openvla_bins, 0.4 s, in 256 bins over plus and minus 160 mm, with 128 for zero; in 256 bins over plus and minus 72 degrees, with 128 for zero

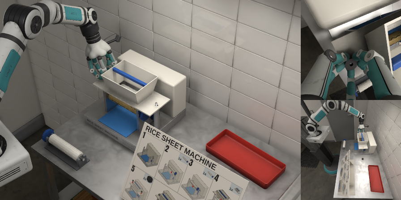R -184 -110 2069, 27 85 46, -44 53 -72, 27, tips 0 -19 146, 19 -6 147, 17 13 147, -14 20 149, -20 -7 146. Base. Camera 1438, -3 -76 -65

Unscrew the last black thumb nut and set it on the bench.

126 123 127 136 162 141 52 128 125 128 131 127 128 130 130 128 126 130 128 125 126 128 128 128 128
